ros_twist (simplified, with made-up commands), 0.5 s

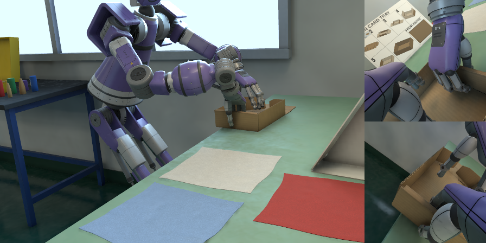R 543 -164 820, -1 -12 -99, -1 99 -12, 6, tips 16 44 122, 21 67 125, 4 63 125, -13 62 121. L 558 -61 865, 9 -6 -99, -87 48 -11, 83, tips 18 -8 127, 21 -105 124, 4 -106 125, -13 -106 122. Base. Camera 1122 -1445 1228, -51 82 -27, 86 51 -8

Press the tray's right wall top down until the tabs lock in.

right_twist: {linear: {x: -0.001, y: 0.000, z: 0.000}, angular: {x: 0.00, y: 0.00, z: 0.00}}
right_gripper: {position: 0.000}
right_thumb: {thumb_x: -0.001, thumb_y: -0.003, thumb_z: 0.002}
right_index: {index_x: 0.001, index_y: -0.005, index_z: -0.002}
right_middle: {middle_x: 0.002, middle_y: -0.007, middle_z: -0.005}
right_ring: {ring_x: 0.000, ring_y: 0.000, ring_z: 0.000}
left_twist: {linear: {x: 0.005, y: -0.002, z: -0.007}, angular: {x: -0.01, y: -0.01, z: 0.02}}
left_gripper: {position: 0.096}
left_thumb: {thumb_x: -0.001, thumb_y: 0.012, thumb_z: -0.004}
left_index: {index_x: 0.000, index_y: 0.000, index_z: 0.000}
left_middle: {middle_x: 0.000, middle_y: 0.000, middle_z: 0.000}
left_ring: {ring_x: 0.000, ring_y: 0.000, ring_z: 0.000}
cmd_vel: {linear: {x: -0.001, y: 0.000}, angular: {z: 0.000}}
